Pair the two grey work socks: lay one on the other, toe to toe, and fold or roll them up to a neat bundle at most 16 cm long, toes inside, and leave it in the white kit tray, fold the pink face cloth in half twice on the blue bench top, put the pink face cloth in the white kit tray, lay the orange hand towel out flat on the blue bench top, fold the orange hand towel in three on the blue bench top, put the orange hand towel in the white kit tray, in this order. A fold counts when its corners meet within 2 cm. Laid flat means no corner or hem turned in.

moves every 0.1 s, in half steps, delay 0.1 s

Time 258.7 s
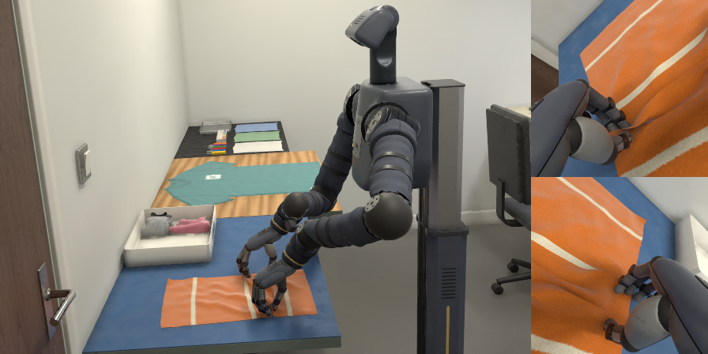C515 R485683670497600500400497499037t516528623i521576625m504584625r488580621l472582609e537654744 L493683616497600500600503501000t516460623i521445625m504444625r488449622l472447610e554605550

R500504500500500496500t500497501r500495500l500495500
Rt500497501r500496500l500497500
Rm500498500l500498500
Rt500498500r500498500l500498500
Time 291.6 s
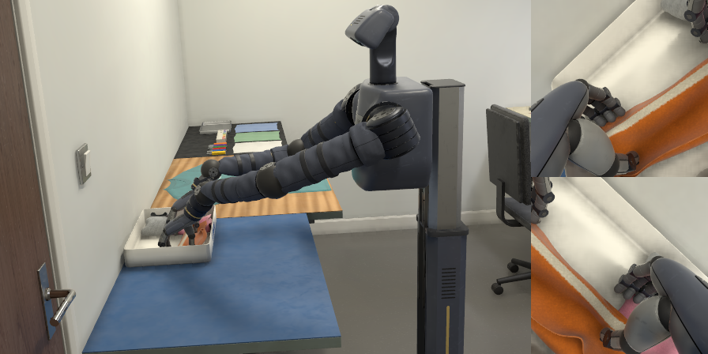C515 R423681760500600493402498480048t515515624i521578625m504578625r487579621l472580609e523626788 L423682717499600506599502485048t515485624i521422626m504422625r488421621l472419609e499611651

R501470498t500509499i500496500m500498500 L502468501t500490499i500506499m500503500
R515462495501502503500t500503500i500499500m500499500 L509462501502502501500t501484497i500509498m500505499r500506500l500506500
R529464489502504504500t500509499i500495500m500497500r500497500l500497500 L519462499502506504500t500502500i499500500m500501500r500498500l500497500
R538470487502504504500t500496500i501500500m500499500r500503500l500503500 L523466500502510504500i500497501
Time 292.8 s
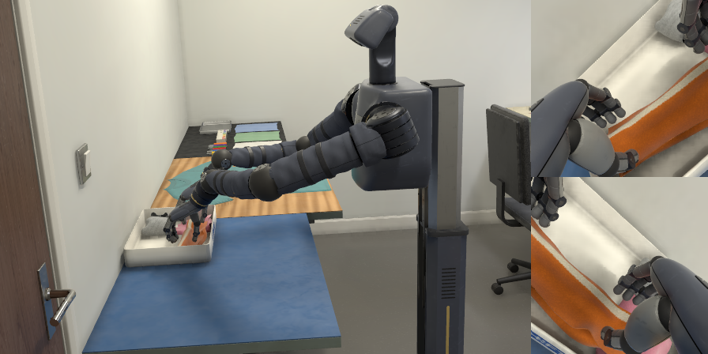C515 R430671758496600495401495484044t515517624i521576625m504576625r487576621l472579609e530625795 L428671717496600508598505479044t515483624i521424625m504424625r488423621l472421609e495609639

R496500491502498501500 L497500489 B500500491
R494500490 L497500489500498500500 B500500487
R491500483500496500500 L497500485500496500500 B500500484
R490500478500494500500 L495500476500496500500 B500500482
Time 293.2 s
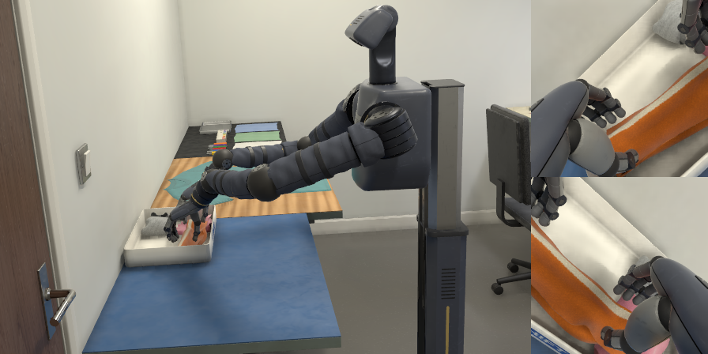C515 R431671760495600496401495485044t515517624i521576625m504576625r487576621l472579609e533625795 L429671720496600508597505477044t515483624i521424625m504424625r488423621l472421609e493609640

R485500470500494500500 L493500468500496500500 B500500481
R483500462500494500500 L492500463500494500500e494496471 B500500480
R480500458500494500500 L490500457500492500500e492496470 B500500479
R480498458500492500500 L490500457500492500500e494498466 B500500478
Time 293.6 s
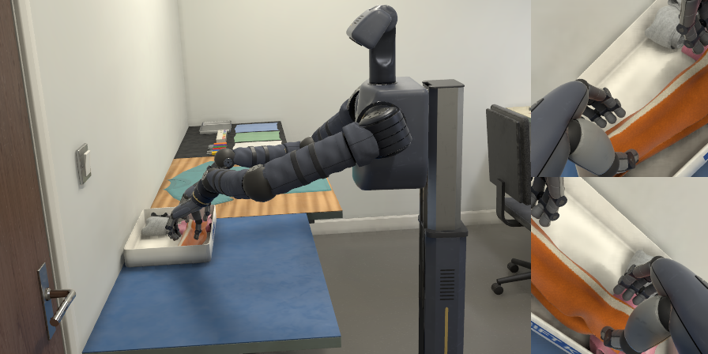C515 R433671762496600495401495487044t515517624i521576625m504576625r487576621l472579609e535626794 L429671722496600509597506476044t515483624i521424625m504424625r488423621l472421609e489609640

R480498458500492500500 L492500458500492500500 B500500479
R480500458500492500500 L490500457498492499500 B500500480
R479500457500492500500 L491500456498492499500 B500500482
R479500460500494500500 L492500458500494500500 B500500485
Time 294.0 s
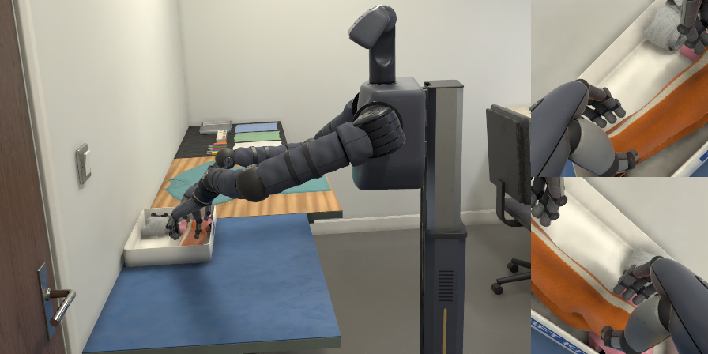C515 R433671763496600495401495487044t515517624i521576625m504576625r487576621l472579609e535627792 L430671723497600508597505475044t515483624i521424625m504424625r488423621l472421609e486609638

R481498461500494500500 L490500462500494500500 B500500488
R485500466500494500500 L491500467500494500500 B500500491
R487500474500494500500 L495500474500494500500 B500500495
R490498482 L496500479
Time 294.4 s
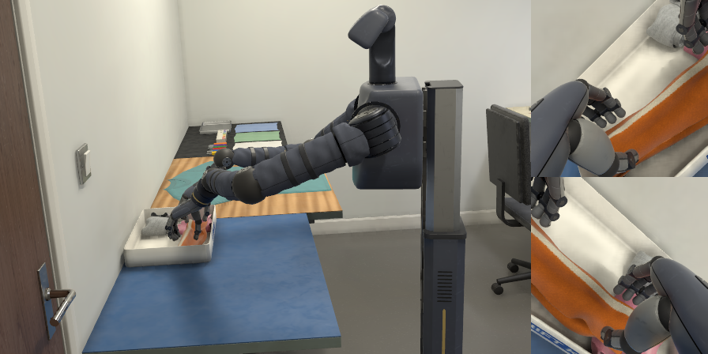C515 R432671760496600495401495485044t515517624i521576625m504576625r487576621l472579609e534627789 L429671720496600508597506477044t515483624i521424625m504424625r488423621l472421609e484610635

R492498482499498502500 L496500484500498500500e497492485
R495500488 L496500486
R499500495500498500500
R499500497 L501500498
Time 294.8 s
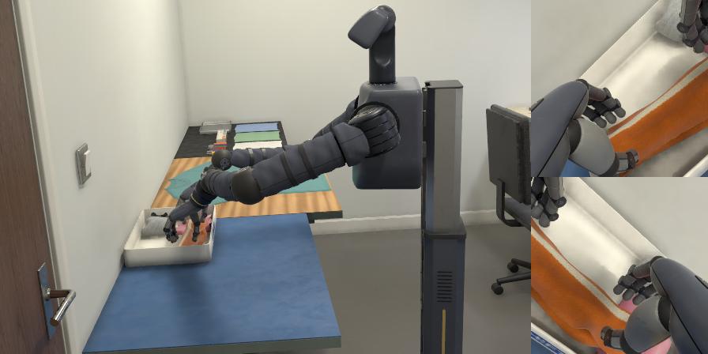C515 R430671758496600495401495484044t515517624i521576625m504576625r487576621l472579609e533627788 L428671717496600508597506478044t515483624i521424625m504424625r488423621l472421609e484609633

hold
L501500498500498500500
hold
hold
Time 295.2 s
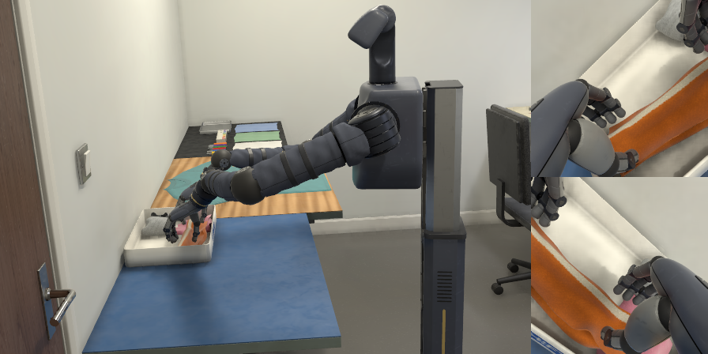C515 R430671757496600495402495483044t515517624i521576625m504576625r487576621l472579609e532627787 L428671716496600508598506479044t515483624i521424625m504424625r488423621l472421609e484609633

hold
R500498500 L500498500
Re499506502 Le498504499
Re498512503 Le496510495
Re497518505 Le496514495
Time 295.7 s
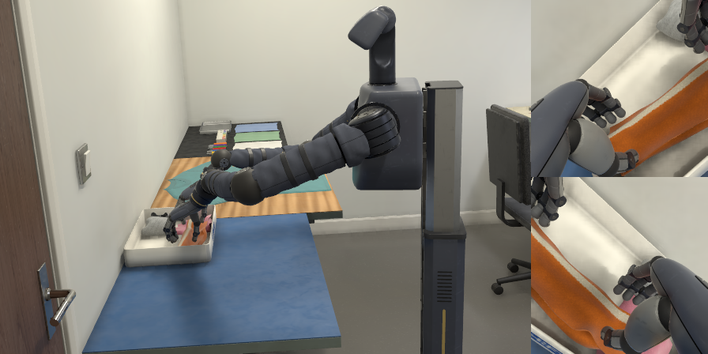C515 R430671757496600495402495483044t515517624i521576625m504576625r487576621l472579609e532628788 L428671716496600508598506479044t515483624i521424625m504424625r488423621l472421609e484610633

Re496520507 Le494514494
Re495522509 Le494516494
Re495524509 Le494520494
Re494526506 Le494520494
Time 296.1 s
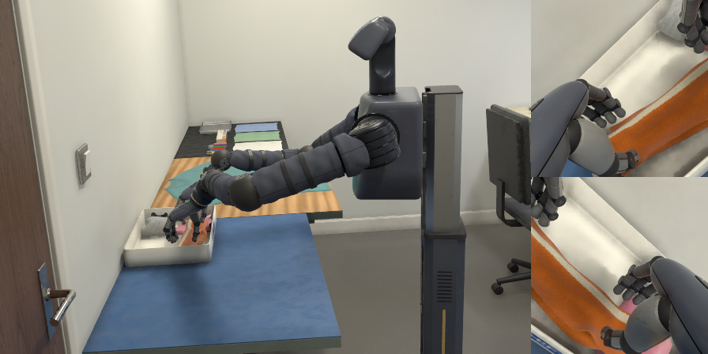C515 R430671757496600495402495483044t515517624i521576625m504576625r487576621l472579609e531633789 L428671716496600508598506479044t515483624i521424625m504424625r488423621l472421609e482614631

Re494524506 Le495518497
Re495520504 Le495516497
Re495518504 L500500500e497514498
R500502500 Le497512501
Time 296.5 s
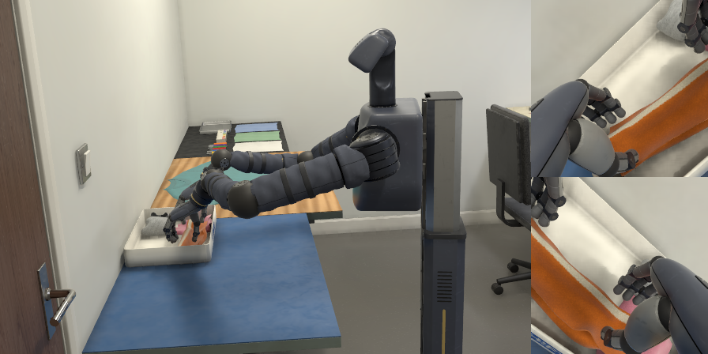C515 R430671757496600495402495483044t515517624i521576625m504576625r487576621l472579609e530638790 L428671717496600508598506479044t515483624i521424625m504424625r488423621l472421609e481618631

hold
hold
hold
hold
Rt500505500i500495500m500495500r500495500l500496500 L500504500t500495500i500505500m500505500r500505500l500504500
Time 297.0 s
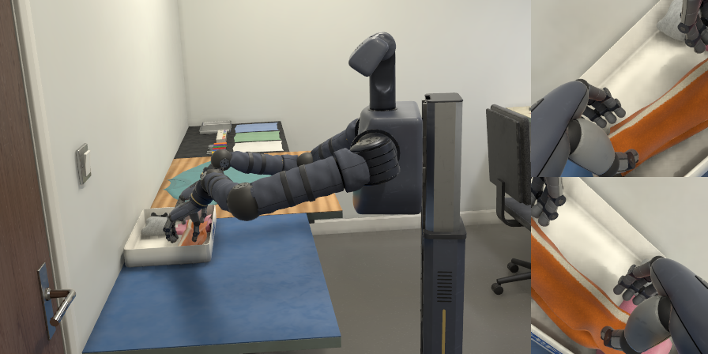C515 R430671757496600495402495483044t515517624i521576625m504576625r487576621l472579609e530639791 L428671716496600508598506479044t515483624i521424625m504424625r488423621l472421609e481618631

R500504500501500498500
Rl500495500 L497504501499500497500t500495500i500505500l500504500
R502504501501500498500t500504500i500496500m500496500r500496500l501495500 L497504501t500496500i500505500m500504500r500504500l500505500
R502504501501502498500 L499504502t500499500i500501500m501500500
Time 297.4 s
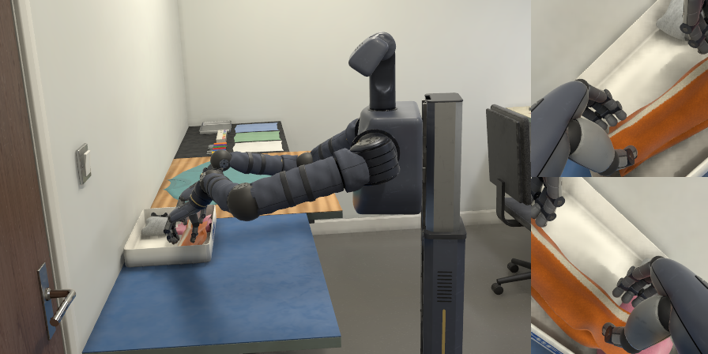C515 R430672757497600496401496483034t515522624i521571625m504571625r487571621l472573609e530639790 L428672716497600508598504479033t515478624i521430625m504429625r488429621l472426609e481619631

R500506500501502498500t500500501i501500500m500501500 L499506502501498498500t500494499i500503500m500502500
R501512498501500498500t500504500i500498500m500499500l500499500 L500512500t500499500i500501500m500501500
R501520498t500502500i500499500 L500518500t500493498i500504499m500502499
R500526500t500505499i500497500 L500524500t500501500i500501500m500501500
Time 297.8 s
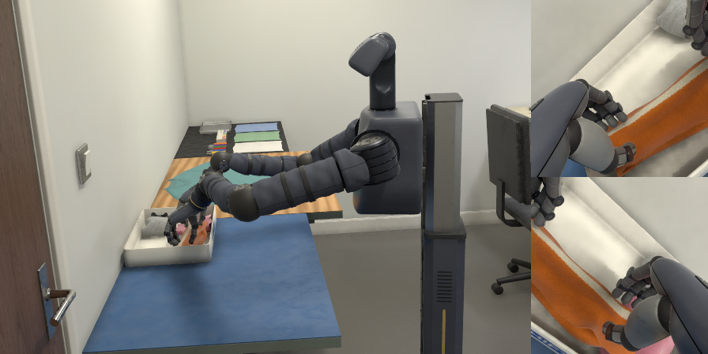C515 R430674757498600496401497484029t515525624i521568625m504569625r487569621l473571609e530639790 L428674717498600508598504480027t515474624i521432625m504431625r488431621l472429609e482620632

R500526500t499500500i500499500 L500528500t500496500i500503500m500501500
R500528500t500499500i500501500 L500530500t500492499i500505499m500502500r500506500l500506500
R502528501i500501500 L500528500t501486497i500507498m500504499
R502518501 L500518500t500504501i500497501m500499501r500499500l501499500
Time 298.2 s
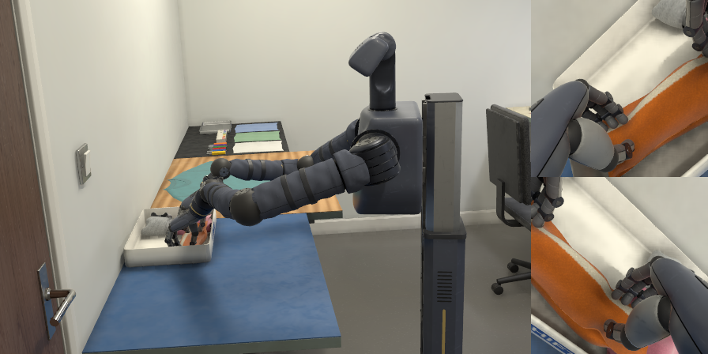C515 R430680757497600496401497484027t515525624i521567625m504568625r487569621l473571609e530641789 L428680717498600508598504480015t516466623i521438624m504433624r488435621l472433609e483623633

L500506500t499509502
Rm500501501 Li500492502
Ri500502501 Li500497500l500499500
Rm500501501
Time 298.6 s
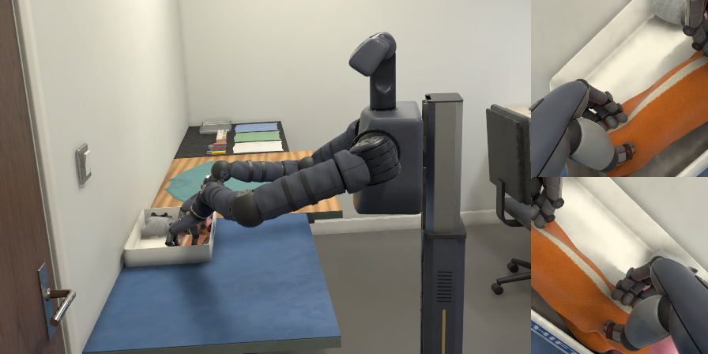C515 R430681757497600496401497484028t515525624i521567625m504568625r487569621l473571609e531642789 L428681717498600508598504480027t515474624i521431626m504432625r488431621l473429609e483624633

hold
Ri500501500 Li500501500
R500502500 L498504499
R500504500 Lm500498500
R500506500 L500504500
L500504500
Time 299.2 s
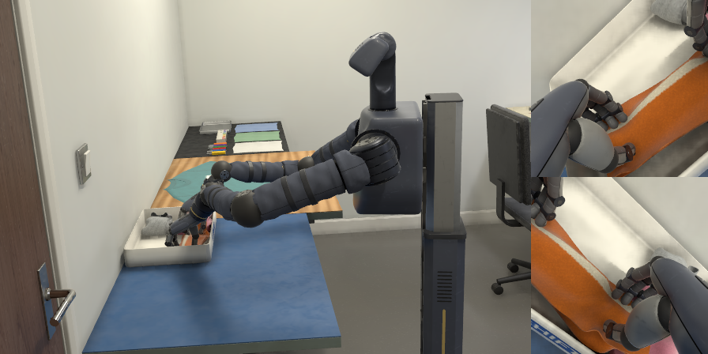C515 R430681757498600496401497484028t515526624i521569625m504569626r487569621l473571609e531642788 L427681717498600508598504480027t515474625i521432626m504432625r488431621l473429609e483624633

L500504500
R499506502 L500506500
Rt499499501
hold
